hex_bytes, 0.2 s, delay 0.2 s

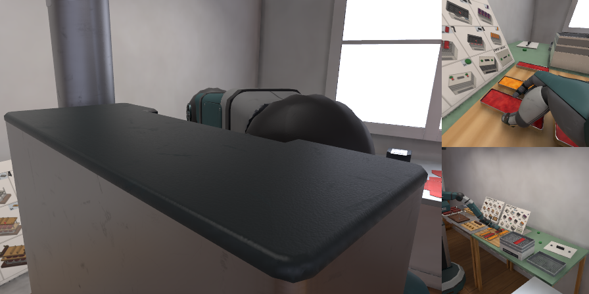R -154 520 995, -56 79 25, 41 0 91, 26, tips 15 17 124, 15 73 125, 6 44 66. Base. Camera 548, 1 26 97, 100 -2 0

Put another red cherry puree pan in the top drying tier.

8D97D06D48037F37F1E26800800800800800800800800800800800800
